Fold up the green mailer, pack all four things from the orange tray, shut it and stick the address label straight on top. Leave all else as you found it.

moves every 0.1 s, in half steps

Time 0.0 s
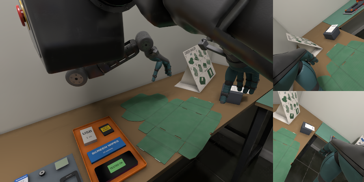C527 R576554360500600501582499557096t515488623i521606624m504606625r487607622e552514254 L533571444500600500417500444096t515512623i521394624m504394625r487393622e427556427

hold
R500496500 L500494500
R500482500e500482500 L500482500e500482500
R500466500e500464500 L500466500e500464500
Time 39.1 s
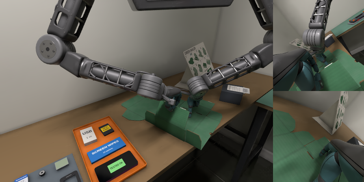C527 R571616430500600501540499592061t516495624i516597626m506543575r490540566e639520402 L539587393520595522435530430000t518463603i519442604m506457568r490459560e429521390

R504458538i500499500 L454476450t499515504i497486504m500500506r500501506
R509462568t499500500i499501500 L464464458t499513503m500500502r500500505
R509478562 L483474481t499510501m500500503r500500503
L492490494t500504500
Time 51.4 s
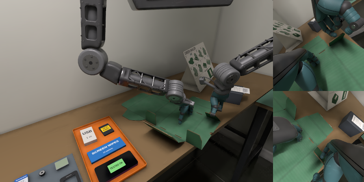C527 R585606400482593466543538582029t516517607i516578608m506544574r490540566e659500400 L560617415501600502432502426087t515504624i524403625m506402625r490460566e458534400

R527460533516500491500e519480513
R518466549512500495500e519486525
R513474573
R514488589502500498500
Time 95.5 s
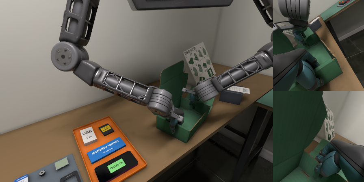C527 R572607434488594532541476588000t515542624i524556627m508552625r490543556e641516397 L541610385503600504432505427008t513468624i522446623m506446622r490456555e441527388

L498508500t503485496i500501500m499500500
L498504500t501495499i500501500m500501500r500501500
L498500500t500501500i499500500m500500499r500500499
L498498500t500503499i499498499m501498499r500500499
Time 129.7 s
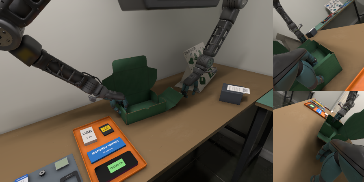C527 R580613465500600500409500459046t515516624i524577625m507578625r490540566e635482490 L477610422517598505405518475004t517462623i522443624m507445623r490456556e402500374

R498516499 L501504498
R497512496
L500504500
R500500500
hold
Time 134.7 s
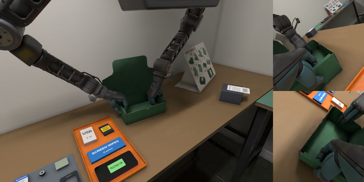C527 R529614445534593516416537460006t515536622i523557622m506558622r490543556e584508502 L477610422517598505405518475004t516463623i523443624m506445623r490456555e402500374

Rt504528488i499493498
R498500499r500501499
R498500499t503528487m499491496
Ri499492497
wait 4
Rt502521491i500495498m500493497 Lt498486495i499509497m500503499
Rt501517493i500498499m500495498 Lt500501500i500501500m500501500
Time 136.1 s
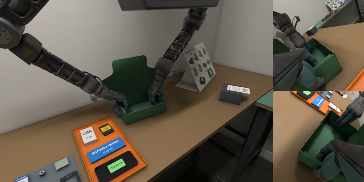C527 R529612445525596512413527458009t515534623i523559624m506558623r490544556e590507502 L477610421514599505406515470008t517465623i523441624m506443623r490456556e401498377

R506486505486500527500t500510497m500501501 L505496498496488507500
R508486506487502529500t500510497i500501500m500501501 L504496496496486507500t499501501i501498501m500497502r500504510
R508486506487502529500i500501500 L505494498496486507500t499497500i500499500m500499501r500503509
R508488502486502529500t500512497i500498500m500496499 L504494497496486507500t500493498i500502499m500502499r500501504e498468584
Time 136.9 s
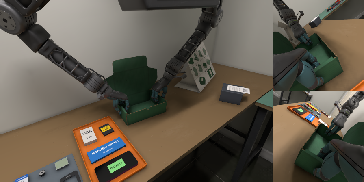C527 R529610445495600498410495457008t515535624i523558624m506558624r490544555e609504497 L478609420505600502410505457009t515465624i523440625m506441624r490458559e400491395

R500522500t501507498i501501500m500498499 L495524497
R502530501t501506499i500499500m500499500 L493528496t500496499m500501500
R504532502t501505499i499500500m500501501r500499502 L491530495
Rr500499504
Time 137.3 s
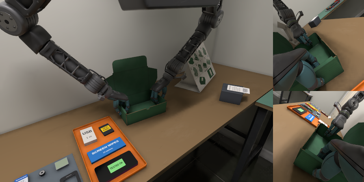C527 R528610445494600499410494456011t515532625i523558624m506557624r490543553e609505496 L478610421504600504410505458011t516468624i523441625m506442624r490457555e401492396

R499500497500500500500t501511497i500499500m500499500 L499500497500500500500t500490497i500502499m500502499
Rt501513496i500498499m500497499 Lt500486496i499504499m500504499r500501503
Rr500500502 Lm500505498r500501500
Rt501512496i500497499 Lm500503498
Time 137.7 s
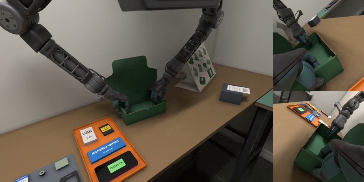C527 R528610445494600500410494456008t516534624i523557624m507557624r490543555e610505496 L477610421502600505409504458008t516466624i523442624m506443624r489457557e400492397

Rm499497499 Lt501487496i500502499r500500499
Rt501516495i499495499m499495498 Lt502483494i500503498m500504498
Rt503526489i498491496m499491495 Lt503472489i499509497m499509496r500501500
Rt504534484i498487495m499487493 Lt504467484i498511495m499512494r500501500
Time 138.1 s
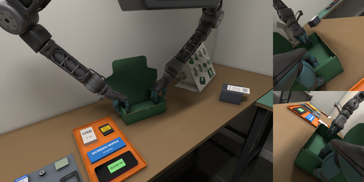C527 R528610445494600500410494456007t515534624i523556624m506557624r490543555e610505496 L477610421503600504409504458007t515466624i523443624m506444623r489457556e400492397

R499508497 L504506497t504466484i498510496
R499514497 L502512496t505466483m500509495
R501518498t504534484m500491495r500500501 L502518496r501501500
R501524498t503526489i499493497m500493496 L502522496t503474489i499506498m499507497
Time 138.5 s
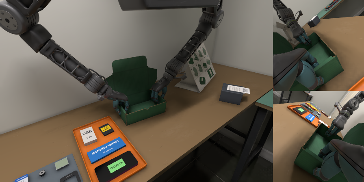C527 R528610445493600500411494456004t515535624i523553623m505554623r490544555e609505496 L477610421502600505409504459004t516465624i522446623m507446622r489456556e401492397

R501526498t501509497i499498499m500498499r500500501 L502524496t501491497i500502499m499502499r500500501
R501526498t500499500i500501500m500501500 L502526496t500501500i500499500m500499500
R500500496500500500500t500499500i500502500m500502500r500500501 L500500496500500500500t500499500i500501500m500501500
hold
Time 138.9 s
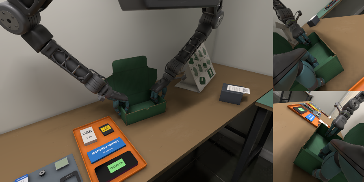C527 R528610445493600501411494455008t515532624i523555624m505555623r490544555e609505495 L477611421500600506409503459007t516468624i522445623m506445623r489456556e401491400

Li500502500m500501500
L502500496t499497499m500502499
Lt500496499i500501499
Rt500502499 Lt500495499
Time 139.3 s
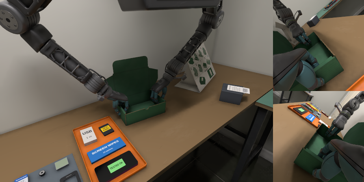C527 R528610444493600500411494455009t515532624i523556623m505556623r490544555e610505495 L477611421501600505409503459007t515468624i523445624m506446623r489456557e401491398

Li499502499
Lt500496499i501496501m500498501r501504509
R502500501t500500501i501505502m501500502r500496511 Lt501488497i500500501m500501500r501504508
R504500502t500499501 L496502498t502477492i499506498m499508497r500502505
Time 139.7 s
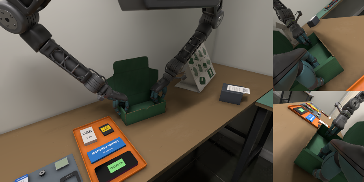C527 R528610444493600500411494455010t515532624i523557624m505556624r490542558e610505495 L477610420502600505409504459007t515466624i523443624m506444624r490460560e400491398

R504502504500496500500m501498501 L500504496498496499500t504468485i498513494m499515492r500499500
R504506511498492499500m501496500 L505506491498490499500t504469485i498513494m499515491r500499498
R499508515498486499500t501514496i499494498m500495497r500501502 L511504483498486499500t504468484i498513494m498516491r500499498e503514477
R497508519499482497500t503527490i498488496m499489494r500501499 L515504479498482499500i498512495r500499498e503518463
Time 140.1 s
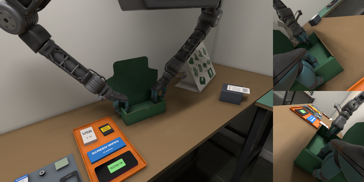C527 R528609446492600500413493452011t515532625i524560625m507556626r490540564e607503498 L477610420501600506411504455003t515464624i522445624m508445624r490458559e400492396

R497508519499480497500t504534484i497484494m498485491r500501497 L515504479498480499500r500499498e503520459
R495506518498482499500t503531485 L514504480498482499500r500500498e504520462
R497506514498488499500t501516494i499494498m501492496r500500499 L512502486500486500500t503483494i499507498m502509496r500500499e503516468
Rt501499500i500501500m505499500r500500502 Lt501500500i500501500m501500500r500500501e501510476
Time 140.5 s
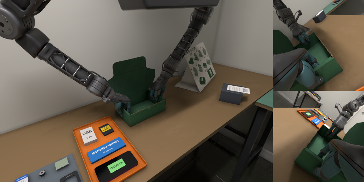C527 R527610449493600498420493440004t515537624i523556624m501555624r490541560e598499505 L480610416501600505417503444004t514463624i522444624m504445624r490457557e401495389

R500502504t501497500i500502500m504502500 L502500496t500502500i500498500m500498500
R501498503t500496500i500504500m501504500 L501496498t500504500i500496500m499496500
R502496501t500493500i500508500m501510500r500500502 L501492498t500509500i500491500m499492500r500501502e497498487
R502492501i501509501m501510500r500500503 L500490500t501508500i501489500m501491500r500502504e496498485
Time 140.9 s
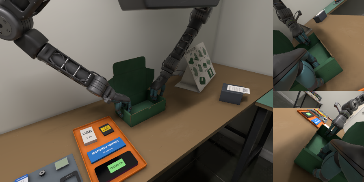C527 R528609449493600498420494440014t516532624i523561624m505561625r490541563e598498506 L481609415501600505418503443014t514469624i522439624m503440624r490457559e400495386

R500492500500500500500t500496501i501505501m501506500r500499503 L500492500i501494501m502494501r500502506
Lt501501501
Rt499499500 Lr500501503
Lt500499500m501500500r500501502
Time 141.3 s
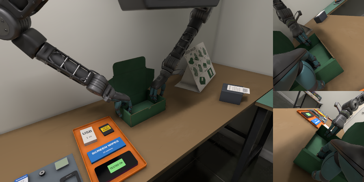C527 R528608450493600499420494440024t516528625i524566625m506567625r490540566e598498507 L481608415501600505418503443025t515474624i523433625m505434625r490459564e400495385

hold
R501492498i500501500 L500492500r500500501
R499476497 L500476500e492486489
R500454500t500499500i500501500m500501500 L500454500t500501500i500499500m500498500e484474483
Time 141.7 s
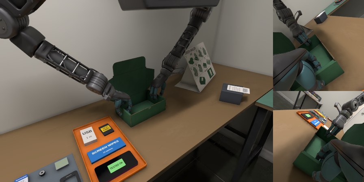C527 R528606449493600498420494440025t515527624i524567625m506567625r490540566e599496507 L481606415501600505418503443024t515473624i523433625m506434625r490460566e399493385

R499432502 L499432502e478460478
R508432506502506496500t500497500i500502500m500502500 L500436491t500504500i500497500m500497500e480462469
R522452514502518492500 L499460470e489478452
R534470517502526487500t500497500i500503500m500502500 L502486452t500505500i500496500m500496500e496494437
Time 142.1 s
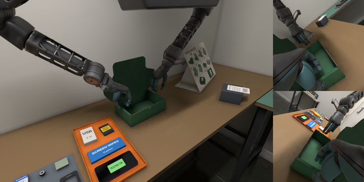C527 R531593451497600500415497447030t515524624i524569625m506569625r490540566e604488510 L480594411500600505418503443031t515477624i523430625m506430625r490460566e395487378

R537476521502530487500 L503494445501498498500e502498429
R535476524504530488500t500497500i500503500m500503500 L499494448501490498500t501504500i500495500m500495500e510500418
R537476523505530487500 L499494448498476499500m500497500e518500397
R537476523503530486500t500497500i499503500m500503500 L498498445498466499500t500504500i500496500m500496500
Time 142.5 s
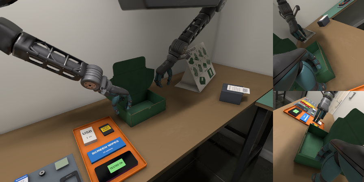C527 R539587456507600502406507466036t515521624i524572625m506572625r490540566e616483506 L481593400501600504425504434041t515481624i523425625m506425625r490460566e397486360

R536476523502530487500 L496500446498462499500m500497500
R536476523504530488500t500497500i500503500m500502500 L497498449499462502500t500505500i500496500m500496500
R537476523505530487500m500502500 L499498448499464502500m500497500
R529482519503524490500i500501500 L499500448500464500500t500505500i500495500m500496500
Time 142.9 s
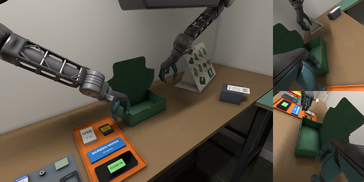C527 R547582461516599501402516487041t514519624i524575625m507575625r490540566e625478501 L480593389500600504446503416050t515486624i523421625m506421625r490460566e402485345

R512490511 L498502447500462500500m500497500
R504498502501502498500 L499500448498462499500t500505500i500495500m500495500
L501500449498462499500t500503500
L499504448500462500500t500504500i500496500m500495500
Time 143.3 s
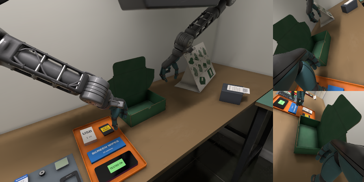C527 R548582462517599502402517490042t514518624i523575625m507575625r490540566e627477500 L480593379500600503471503404060t515490624i523415625m506416625r490460566e404485340

L500506446500462500500t500503500m500497500
L499504448498462499500t500505500i500496500m500496500
L498504450498462499500
L499506448498464499500t500505500i500495500m500496500
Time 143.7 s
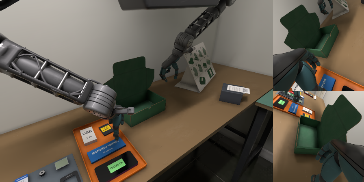C527 R548582462517599502402517490042t514518624i523575625m507575625r490540566e627477500 L480593369500600503495503400068t515495624i523412625m506411625r490460566e408488336

L501508449500464500500i500497500m500497500
L499508448500462500500t500504500i500496500m500495500
L499510448498462499500e522526493
L499510448497462501500t500504500i500496500m500496500
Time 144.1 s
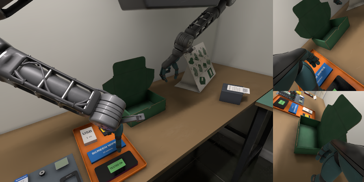C527 R548582462517599501402517490042t514518624i523575625m507575625r490540566e627477500 L480595357500600502525502403079t515500624i523407626m506406625r490460566e412492334

L498510452497462501500i500497500m500497500
R500500500 L499512448498462499500t500505500i500495500m500496500
L498514450498464499500
L499510462500472500500
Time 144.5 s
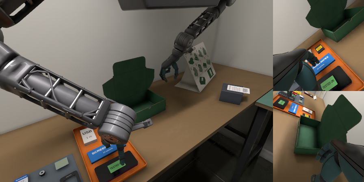C527 R547582462517599502402517490042t514518624i523575625m507575625r490540566e627477500 L479598346500600501550501413089t515505624i524401626m506402625r490460566e418497331

L501504480499486502500
hold
hold
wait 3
L499500502
